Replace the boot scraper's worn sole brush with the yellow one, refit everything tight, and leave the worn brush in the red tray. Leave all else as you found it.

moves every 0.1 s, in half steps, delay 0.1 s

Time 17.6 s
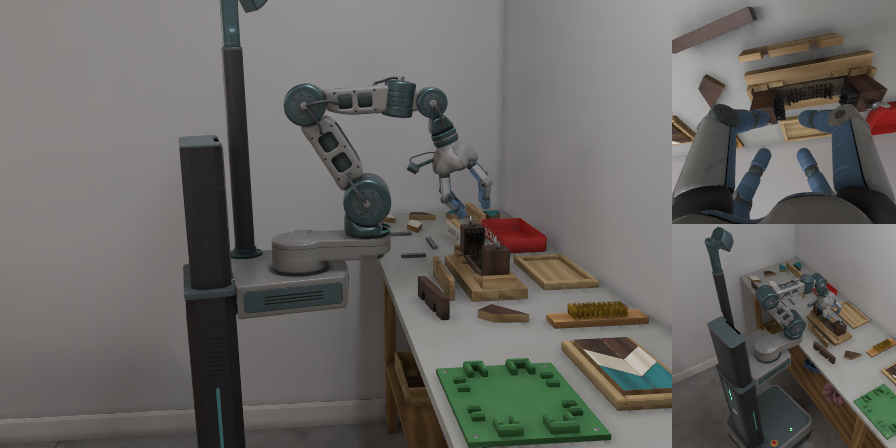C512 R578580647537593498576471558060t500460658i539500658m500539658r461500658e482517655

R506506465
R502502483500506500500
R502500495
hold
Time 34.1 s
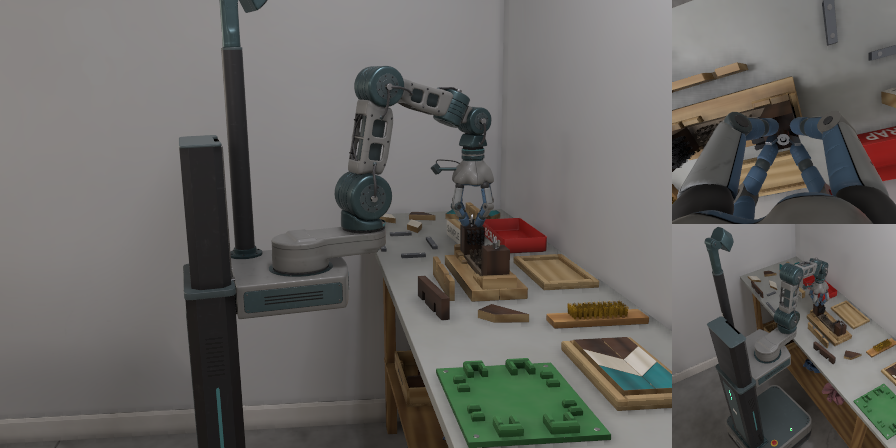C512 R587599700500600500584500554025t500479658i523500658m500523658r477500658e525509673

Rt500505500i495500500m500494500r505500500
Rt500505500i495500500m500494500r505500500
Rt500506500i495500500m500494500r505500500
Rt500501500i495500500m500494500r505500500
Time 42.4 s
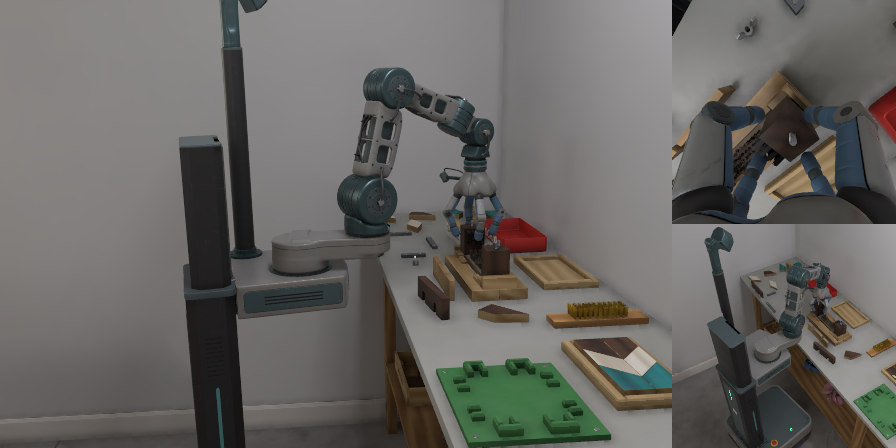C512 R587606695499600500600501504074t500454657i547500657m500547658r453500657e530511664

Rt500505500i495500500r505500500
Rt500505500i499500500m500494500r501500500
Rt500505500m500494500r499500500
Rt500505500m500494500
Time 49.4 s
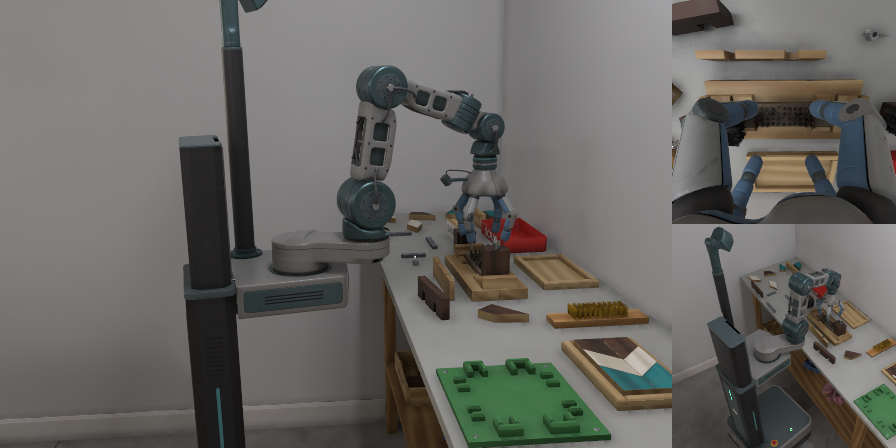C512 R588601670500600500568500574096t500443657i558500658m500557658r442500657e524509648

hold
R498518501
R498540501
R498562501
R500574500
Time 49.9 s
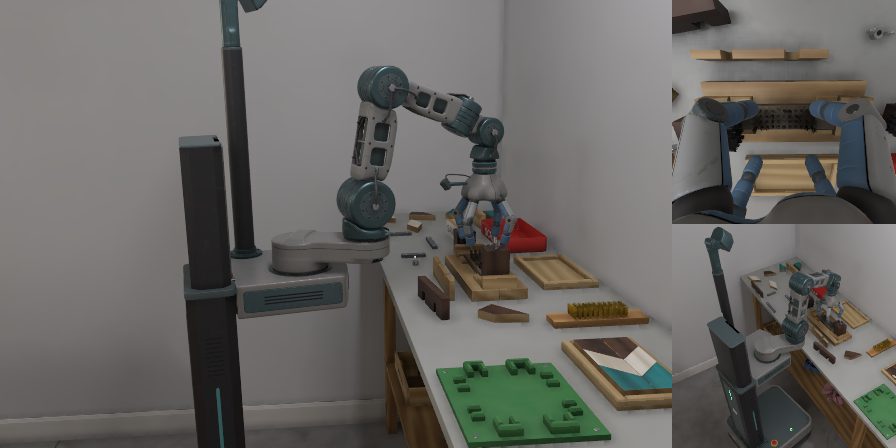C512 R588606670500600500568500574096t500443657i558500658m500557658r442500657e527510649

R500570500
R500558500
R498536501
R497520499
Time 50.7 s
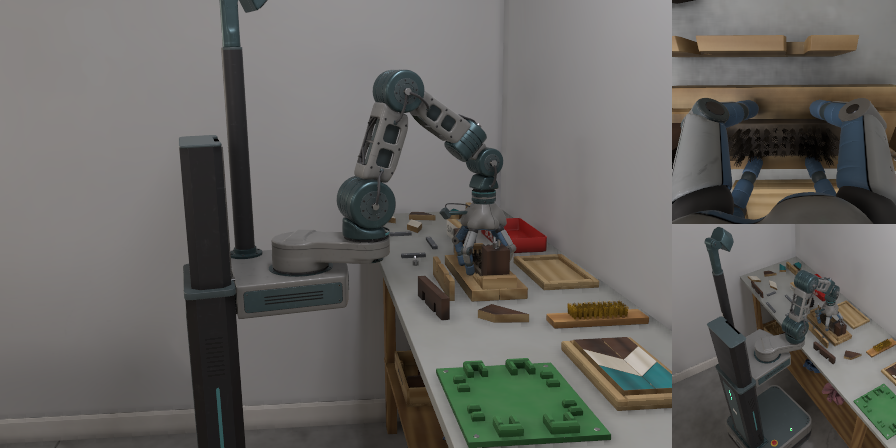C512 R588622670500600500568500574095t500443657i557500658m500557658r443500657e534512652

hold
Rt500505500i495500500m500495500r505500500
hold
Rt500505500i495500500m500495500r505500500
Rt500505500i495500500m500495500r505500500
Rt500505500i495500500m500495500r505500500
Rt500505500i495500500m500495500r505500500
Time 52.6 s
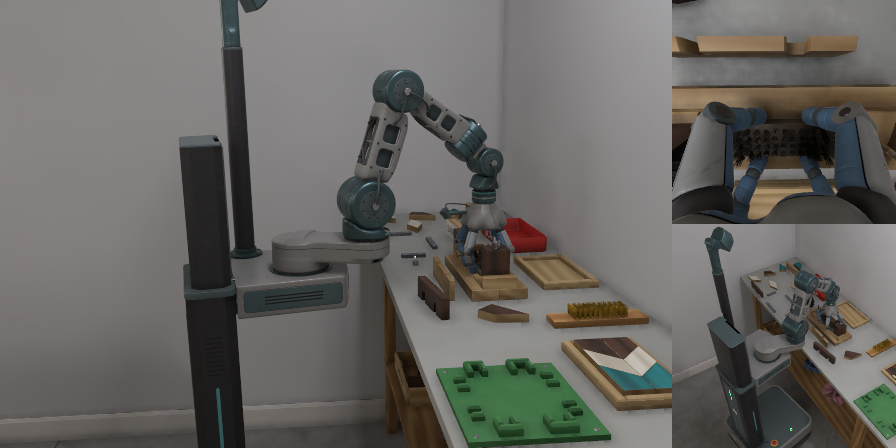C512 R588621670500600503568498574070t500456657i545500657m500545657r454500657e534512651

R501490497509500500500
R501490497510500501500
R501492497509500500500
R500496500504500500500
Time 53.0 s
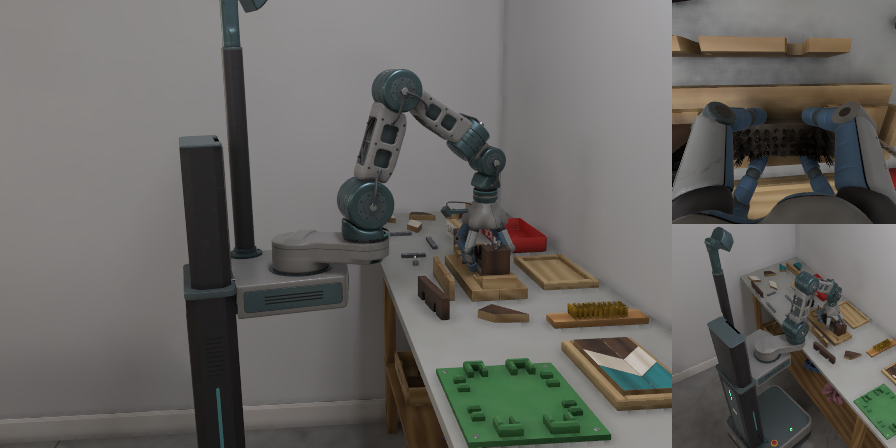C512 R588620670500600509568493573070t500456657i545500657m500545657r454500657e533511648

R500496504503500501500
R500498509
R499496510503498501500
R499496510504498500500
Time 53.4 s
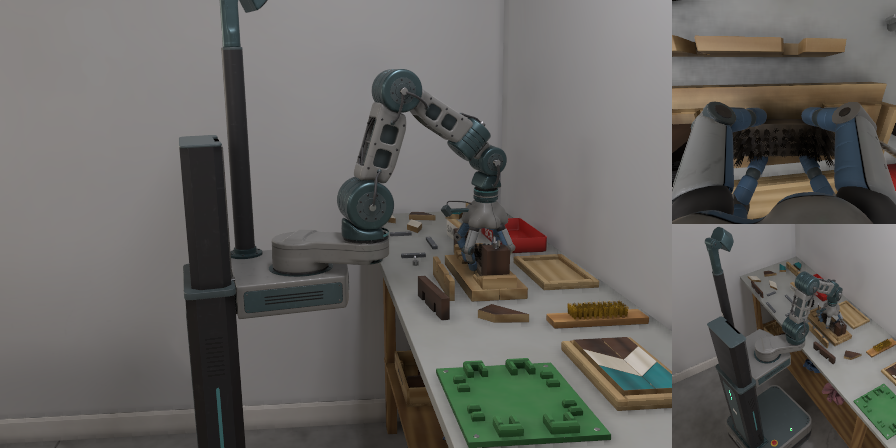C512 R588619671499599511567492573070t500456657i545500657m500545657r454500657e533511648

R499492507509500500500
R500486504514500501500
R501482502521500500500
R500482500523500501500
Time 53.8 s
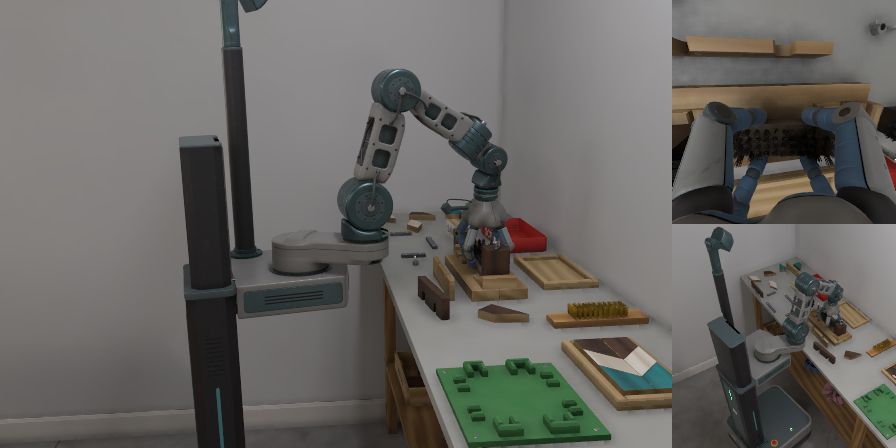C512 R588617672499598521567485572070t500456657i545500657m500545657r454500657e532511644

R499480498519500501500
R500478500513500502500
R500478500507500501500
R500480500
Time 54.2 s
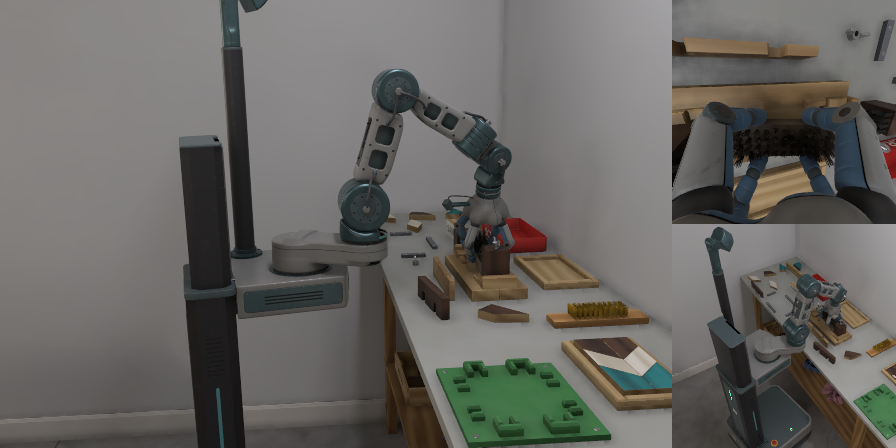C512 R588612673498595531568479570070t500456657i545500657m500545657r454500657e531511641

R495484498
R484490500
R470496498
R462498498e468494488
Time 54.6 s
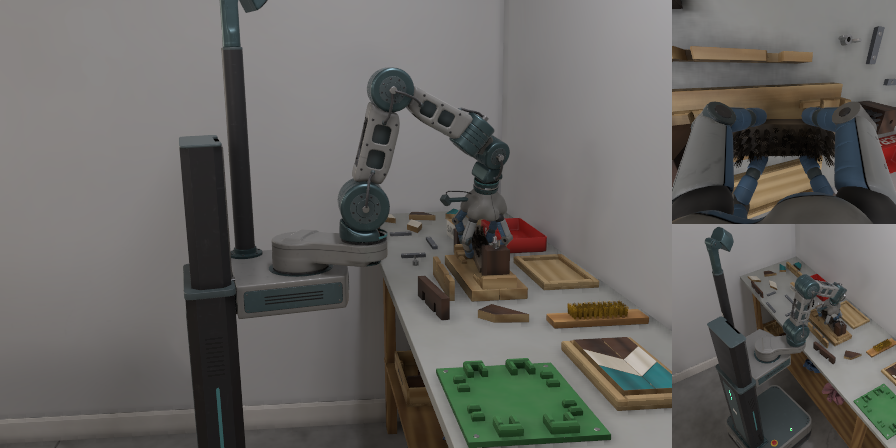C512 R584610673499595531568478570070t500456657i545500657m500545657r454500657e527510640

R462500502
R466500509
R474498519
R481494524
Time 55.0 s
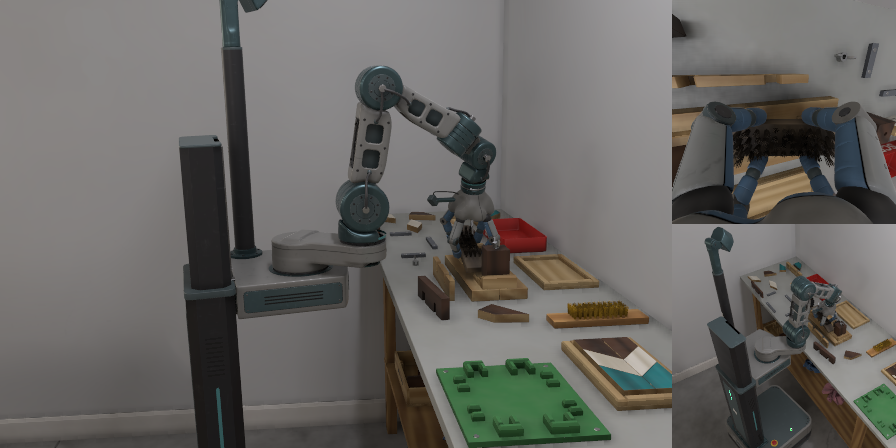C512 R577610675499595531568478570070t500456657i545500657m500545657r454500657e521509639

R485478522494500501500
R484454520485500501500
R484446518481500499500
R488458511486500499500
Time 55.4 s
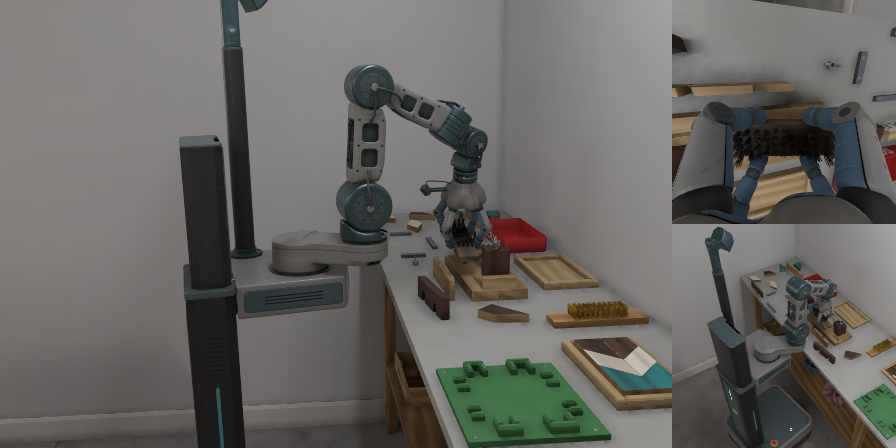C512 R574602678499597523568484572070t500456657i545500657m500545657r454500657e514508642

R496476505493500499500
hold
hold
hold
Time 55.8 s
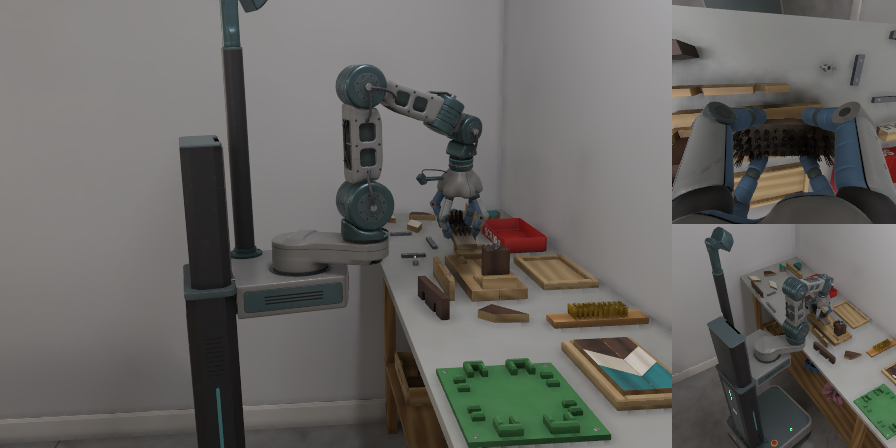C512 R573600679499598519568486572070t500456657i545500657m500545657r454500657e513508642

hold
R502482504492500498500
R507460512484500491500
R517438536481500478500
R531430558486502469500
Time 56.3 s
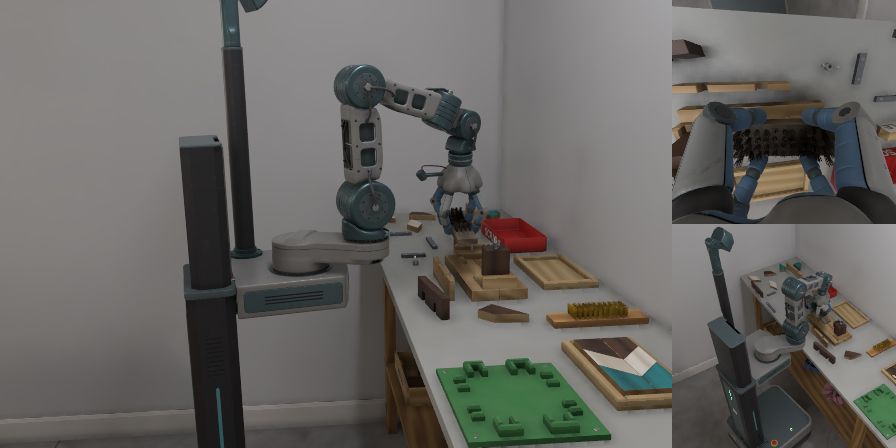C512 R575594680504599512567488573070t500456657i545500657m500545657r454500657e509508643

R547442582498502462500
R557464597510502460500
R562480601517500464500
R563486603515500469500
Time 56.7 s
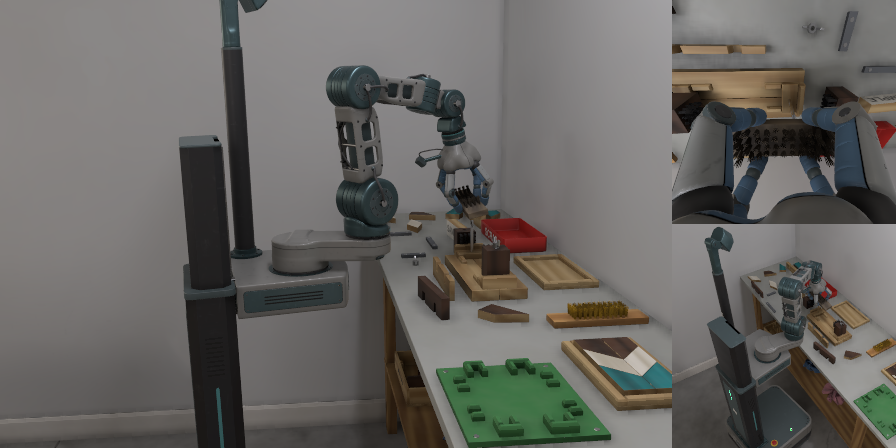C512 R585584698529595513563471572070t500456657i545500657m500545657r454500657e510509649

R563490604514500479500
R566494605509498488500
R568498604505498497500
R568504604503498505500
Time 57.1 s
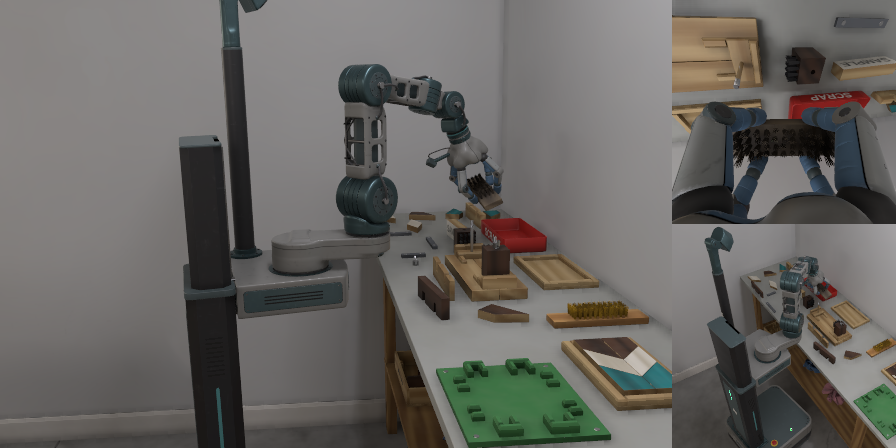C512 R599582719540589520558458570070t500456657i545500657m500545657r454500657e521509664

R569510606498500513500
R570514603495500516500
R564518597493498520500
R557520585491498521500
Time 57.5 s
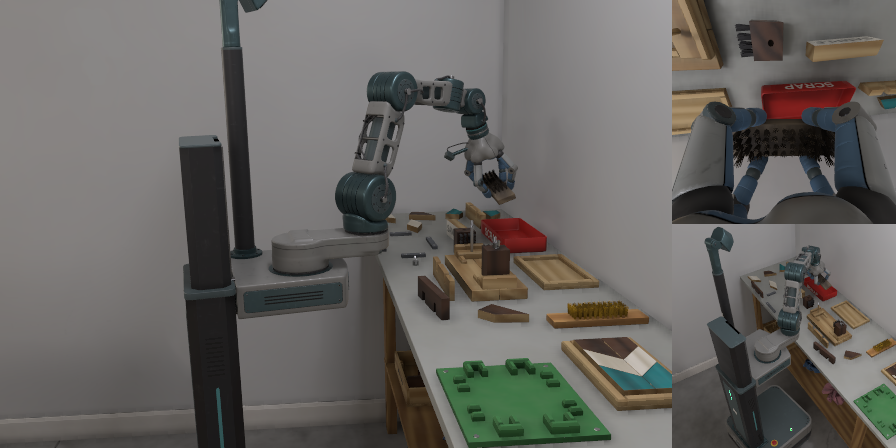C512 R613584741530594518562467571070t500456656i545500657m500545657r454500657e540518687

R549530574490500519500e575592609
R541548562491500516500e565604599
R529560546493500513500e553602576
R520556524496500509500t500511498m499481495e533576544
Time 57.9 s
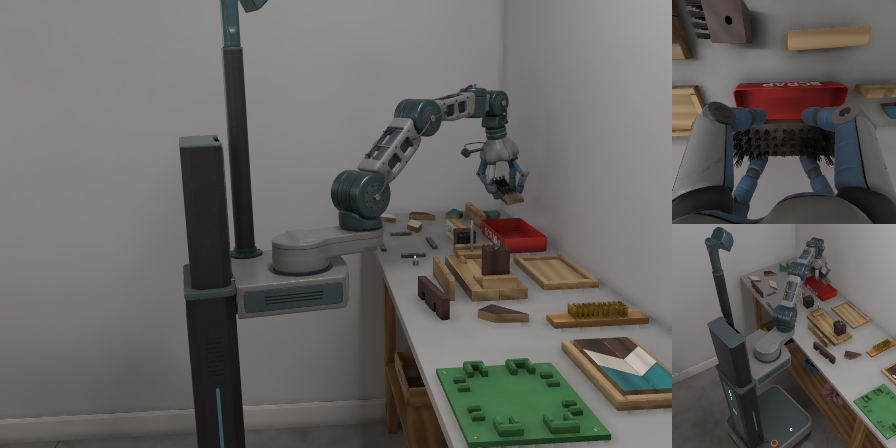C512 R622593756515598510566483573070t500456656i545500657m500545657r454500657e555540708

R510538510m499481495e519540519
R505520504500500500500m499481495e507516510
R503508501m499481495e504506503
R501502502m499481495
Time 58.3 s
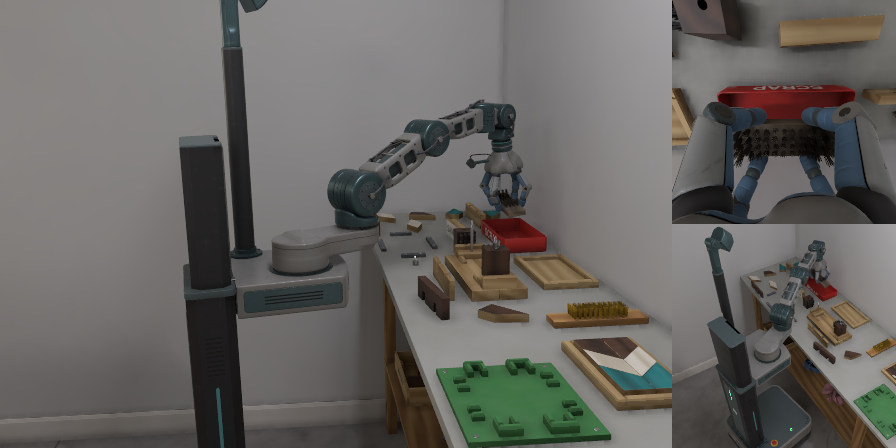C512 R624601758512599508566486573070t500456657i545500657m500545657r454500657e558546711

Rm499481495
Rm499481495
Rm499481495
Rm499481495
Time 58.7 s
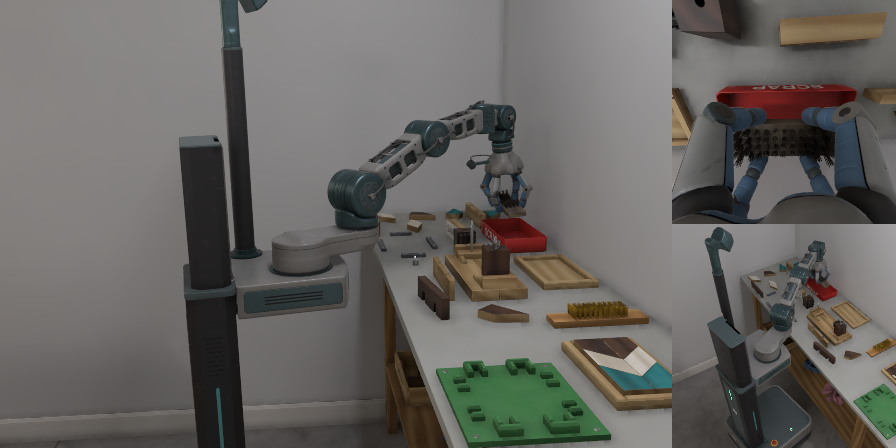C512 R624601758512599509566486573070t500456657i545500657m500545657r454500657e558546711

Rm498481495
R500500500m498481495
R505512502498500496500m498481495
R515530503494500494500m498480495
R521556505493502490500m498480495
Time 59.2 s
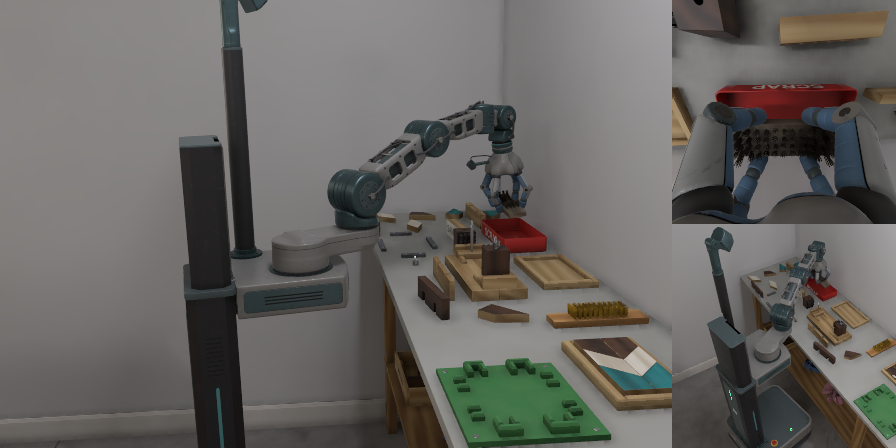C512 R625603758514599508566485574070t500456657i545500657m500545657r454500657e557548713

R523576505492502489500m498481495
R518580499491502491500m498481495
R509576500494502497500m498481495
R503562501496500500500m498481495
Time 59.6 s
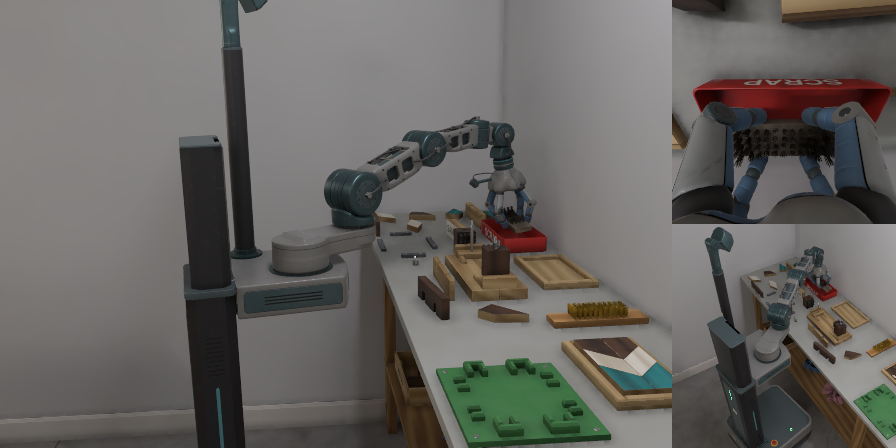C512 R629618759519598502566486574070t500456657i545500657m500545657r454500657e557556719

R501542497498500501500m498481495
R500522500m498481495
R500510500m498481495
Rm498481495
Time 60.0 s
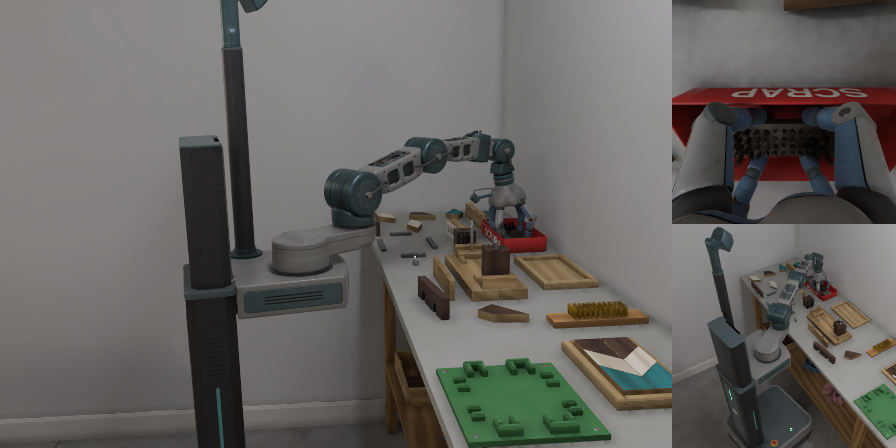C512 R629626759519598501566487574070t500456657i545500657m500545657r454500657e558558719

R500500500m498481495
Rm498481495
Rm498481495
Rm498481495
Rt500506499i491500498m499489498r510500498
Rt500501500i499500500m500499500r501500500
R500498500t500498500i502500500m500502500r498500500
R500496500t500496500i504500500m500504500r496500500
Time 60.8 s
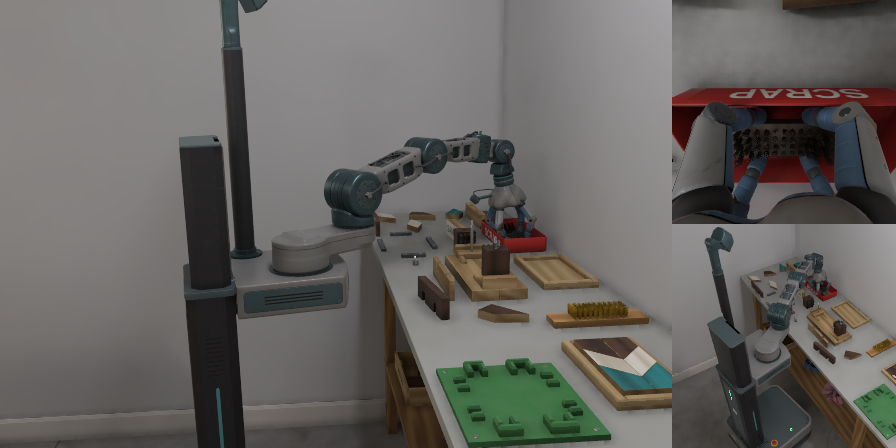C512 R629626759518598501566487574072t500455657i545500657m500546657r453500657e558558719

R499486498501500502500t500490500i509500500m500509500r491500500
R500468496503500501500t500482500i517500500m500517500r483500500
R501442490506502499500t500486500i515500500m500513500r487500500
R500412487512502501500t500492500i509500500m500508500r493500500
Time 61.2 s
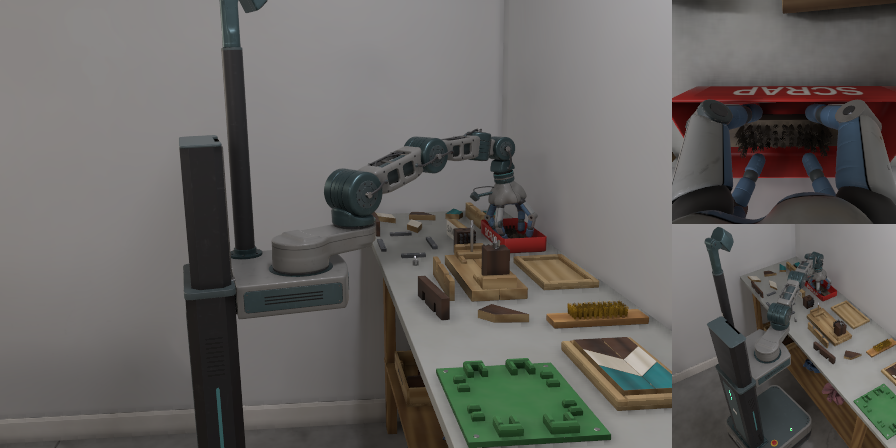C512 R629622758518598502566486573097t500442657i557500657m500557658r442500657e557553717

R501394472513506500500t500499500i502500500m500502500
R502398449515512494500
R501416427516518487500e466386412
R499444405516524480500e450390400
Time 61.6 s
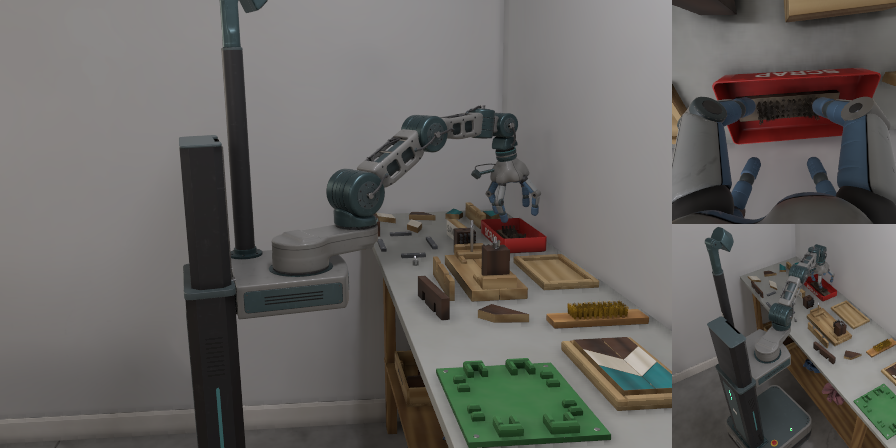C512 R630601751522597510570477567105t500438657i562500657m500562658r438500657e553533703

R498470387515528478500
R496482379517530477500
R495484378517532477500
R496488375517532477500
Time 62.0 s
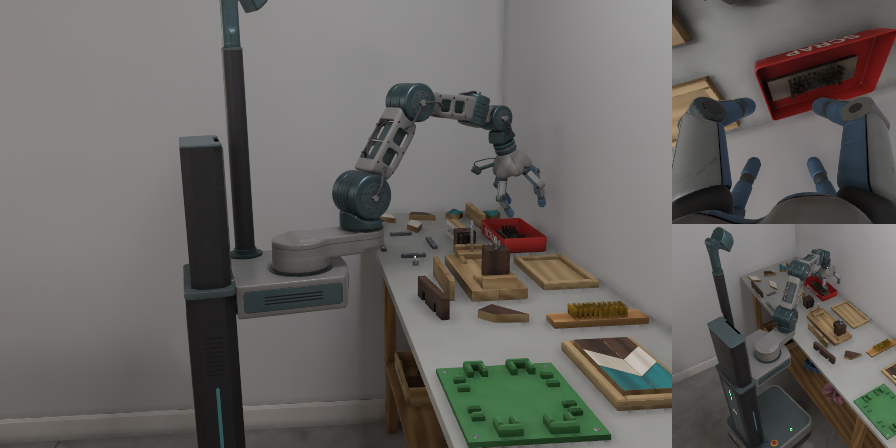C512 R630593724544588516577454544105t500438657i562500657m500562658r438500657e539516683

R498490376516530480500
R499492377516530484500
R499492377514530488500
R501494376511530492500
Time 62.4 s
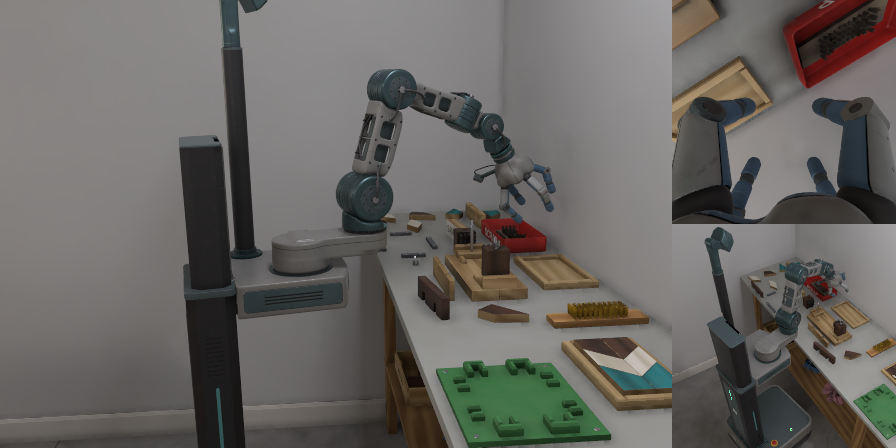C512 R630591698559580514577439520105t500438657i562500657m500562658r438500657e529510668

R501496376511530494500
R501500376511530499500
R502500378508530502500
R502502378507530505500
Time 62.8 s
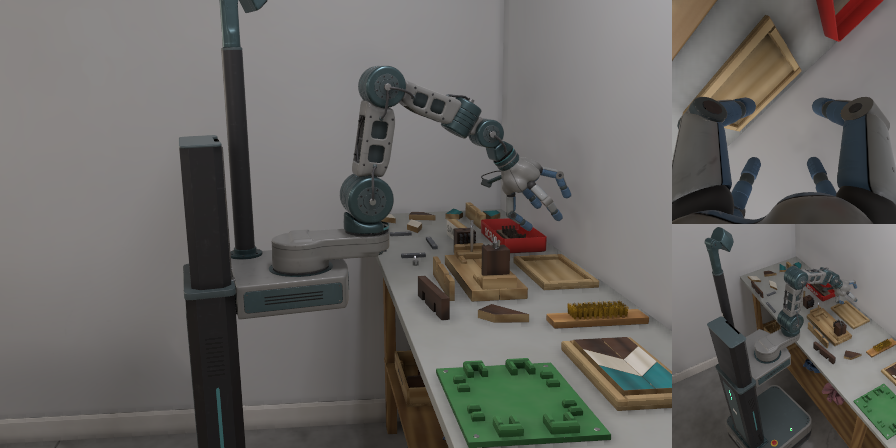C512 R630590675563577508578437501105t500438657i562500657m500562658r438500657e525509659

R502504378509530509500
R504506377510530515500
R504508377510530519500
R505510379511530524500
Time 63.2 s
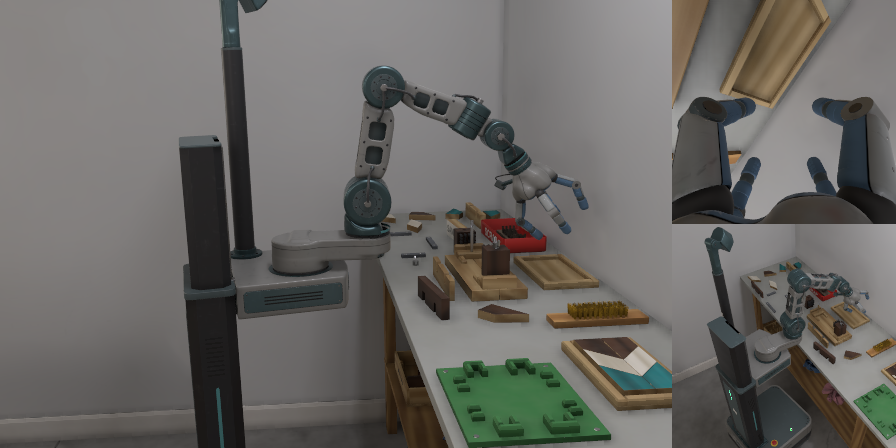C512 R631591649557582500580444479105t500438657i562500657m500562658r438500657e528510651

R505510379513530527500
R506512376513532532500
R506514376510532535500
R507516378509532538500
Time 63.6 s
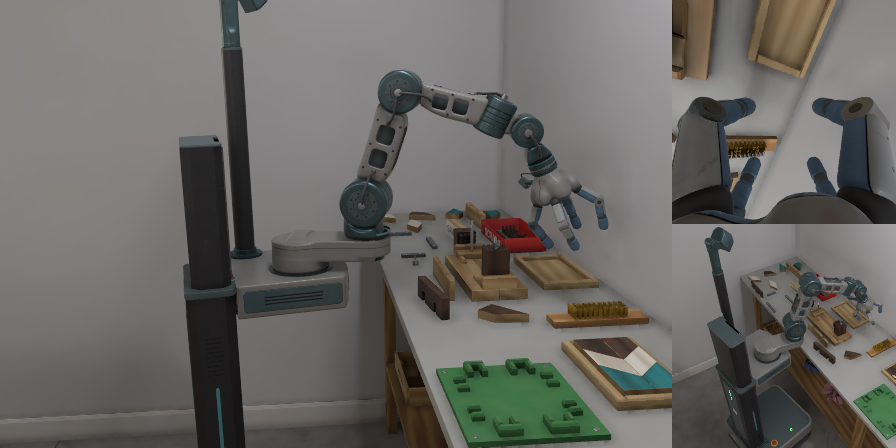C512 R631594623538592497583465456105t500438657i562500657m500562658r438500657e541515640

R507520383508532536500
R507530391506530536500
R505538413506524531500
R504544445504514525500
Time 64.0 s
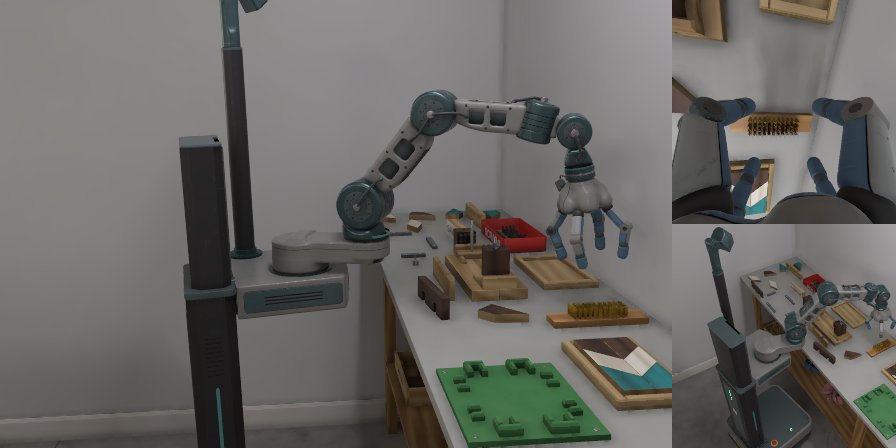C512 R631601597508600498576493435105t500438657i562500657m500562658r438500657e559531625

R504538470504508516500
R503524489502504508500
R503512496
hold
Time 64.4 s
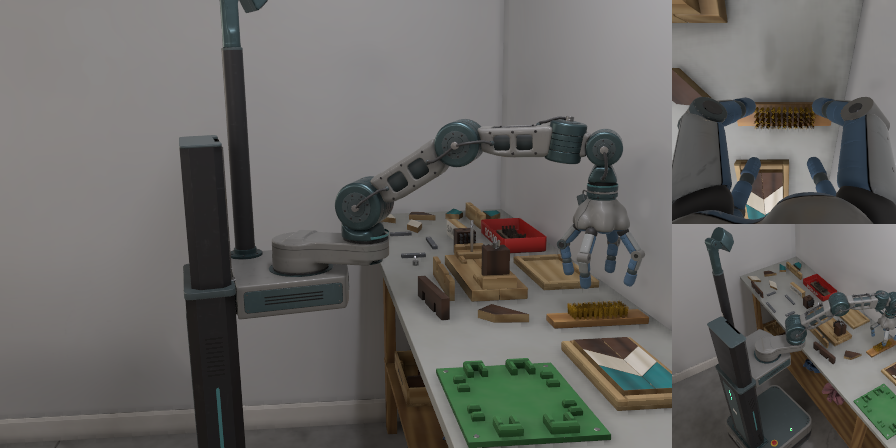C512 R631607593500600500574500432105t500438657i562500657m500562658r438500657e565540621

R500500500
hold
hold
R500512500t500503500i497500500m500498500r503500500
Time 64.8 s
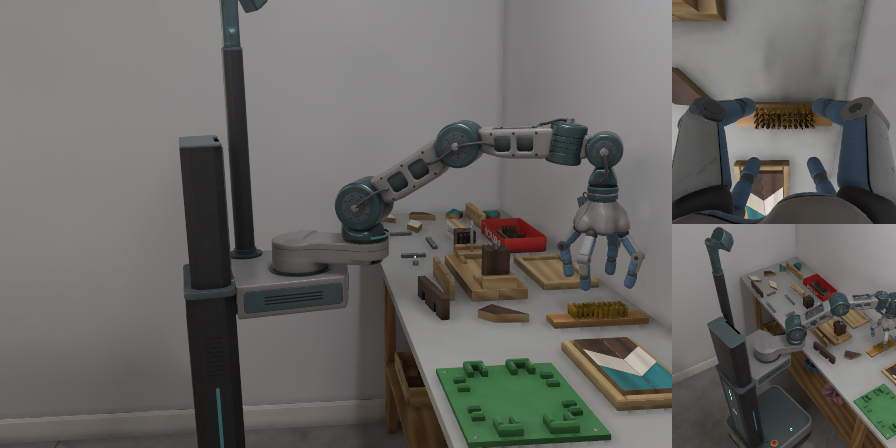C512 R631607593500600500574500432105t500438657i562500657m500562658r438500657e565540621

R502528499i496500500m500497500r504500500
R502550499t500507500i490500500m500490500r511500500
R502564499t500502500i497500500m500497500r503500500
R502566499t500508499i490500499m500490499r510500499
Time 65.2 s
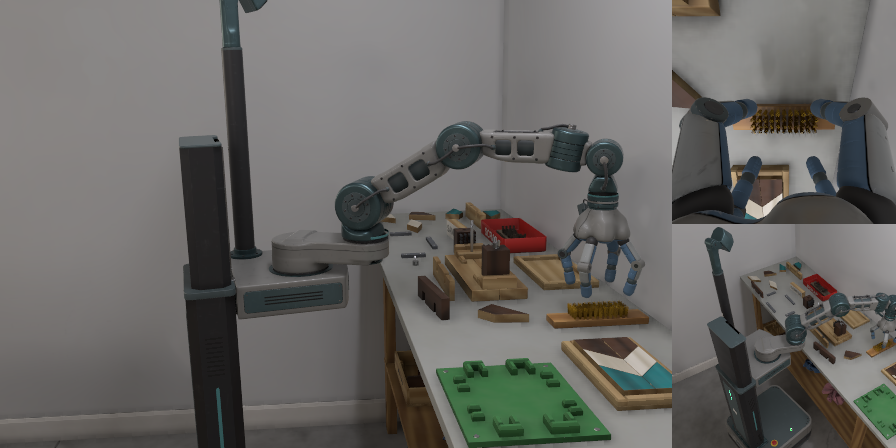C512 R632615593500600500574500432095t500443657i556500657m500557658r444500657e566541621

R502558499t500499500i502500500m500502500r498500500
R500550500m500502500
R498538501
R500524500
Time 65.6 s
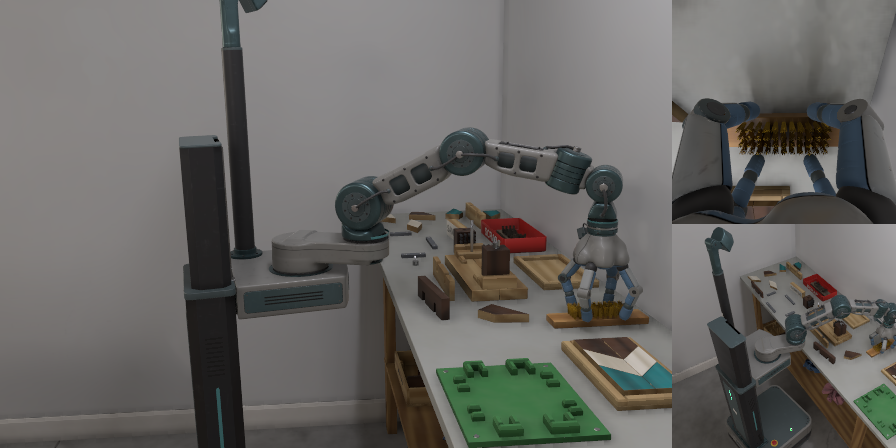C512 R632626593500600500574500432094t500443657i555500657m500556658r445500657e567544620

R500512500
Rr499500500
hold
hold
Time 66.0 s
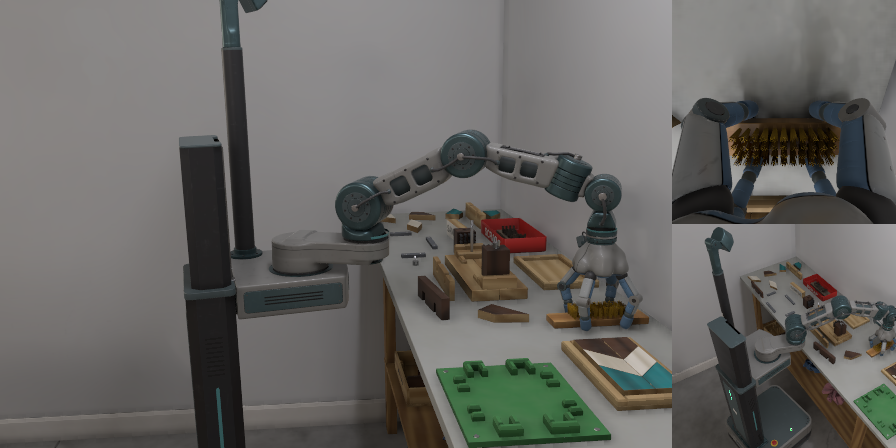C512 R632629593500600500574500432096t500443657i557500657m500557658r443500657e568545620

Rt500505500i495500500m500495500r505500500
hold
Rt500505500i495500500
Rt500505500i495500500m500495500r505500500
Rt500505500i495500500m500495500r505500500
Rt500505500i495500500m500495500r505500500
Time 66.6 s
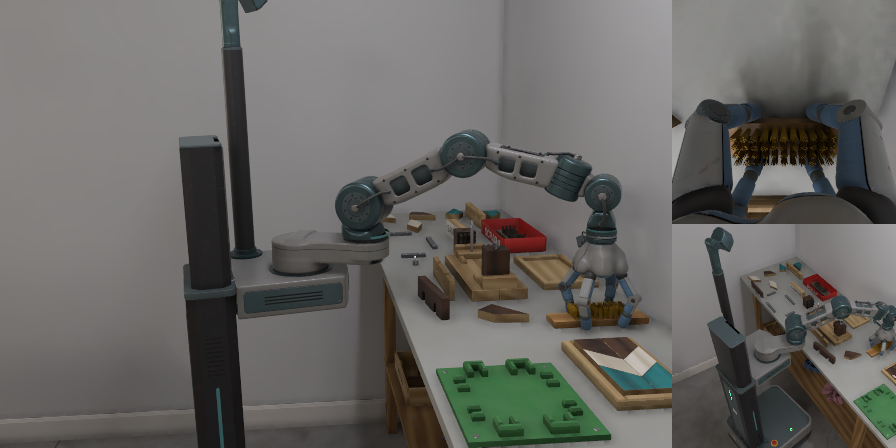C512 R632629593500600500574500432084t500449657i551500657m500552658r449500657e568545620

Rt500505500i495500500m500495500r505500500
Rt500505500i495500500m500495500r505500500
Rt500501500i495500500m500495500r501500500
Rt500502499i496500499m500495499r504500499
Rt500507498i489500497m500488497r512500497
Rt500512497i482500495m500481495r519500495
R500498500t500512497i481500495m500481495r519500495
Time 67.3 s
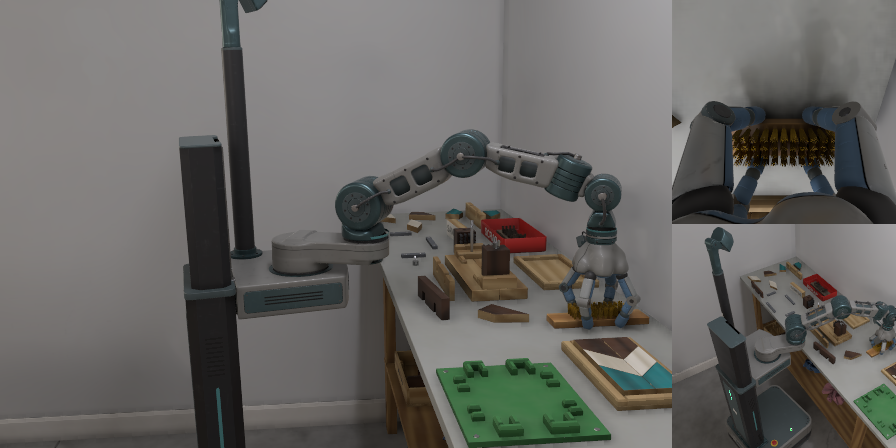C512 R632629593500600500574500432072t500455657i545500657m500545657r455500657e568545620

R500488500
R500476500
R500460500
R500454500
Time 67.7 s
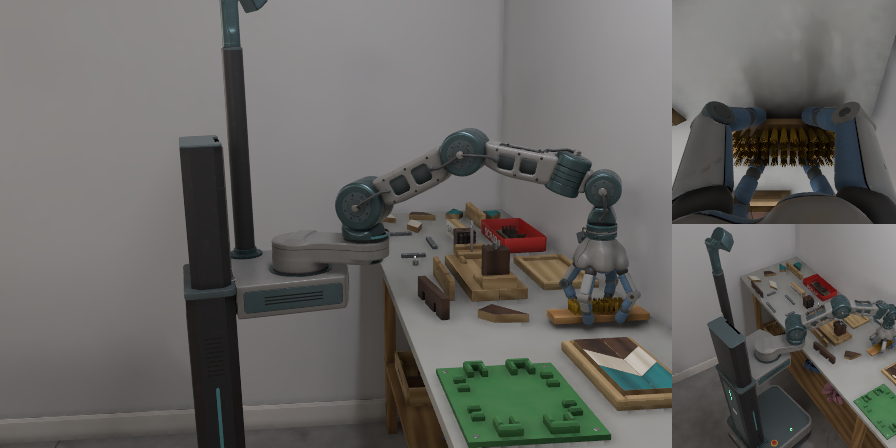C512 R632624593500600500574500432071t500455657i545500657m500545657r455500657e567543620

R500462500
R500478500
R500492500
hold
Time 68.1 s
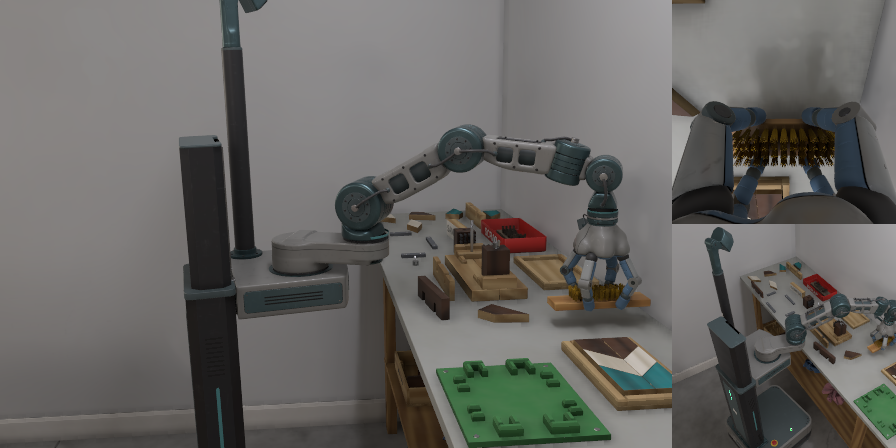C512 R632619593500600500574500432071t500455657i545500657m500545657r455500657e566542620

hold
R498480501
R497454504499498498500
R496420505497498495500
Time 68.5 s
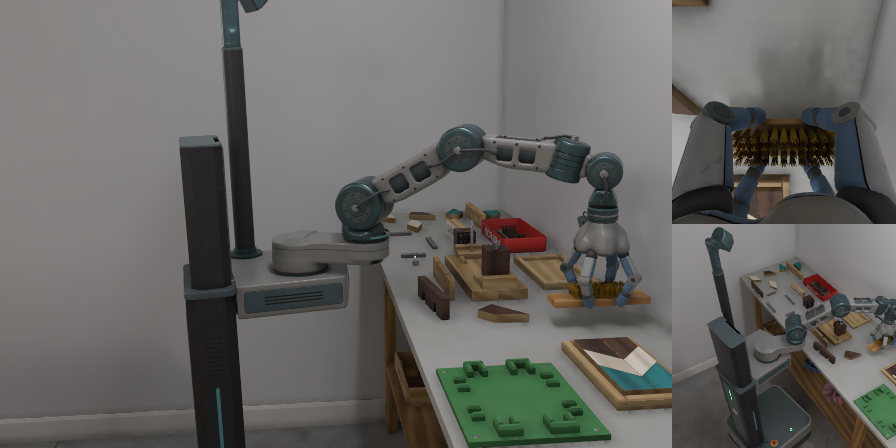C512 R632615593501600500574499433071t500455657i545500657m500545657r455500657e565540621

R493396508496496493500
R488384516496492489500
R482388526495486482500
R468418542490478478500
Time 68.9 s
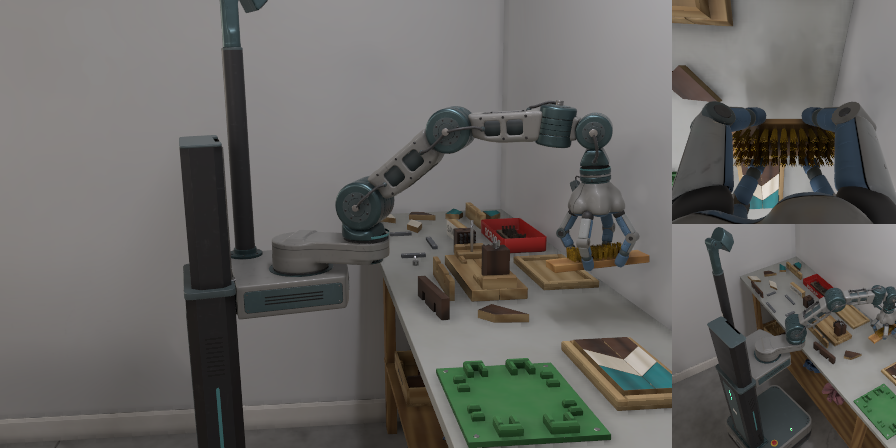C512 R629590597513599496578488439071t500455657i545500657m500545657r455500657e556528625

R456452558488472474500
R449470569486466471500
R440476578483460468500
R431482590478456469500
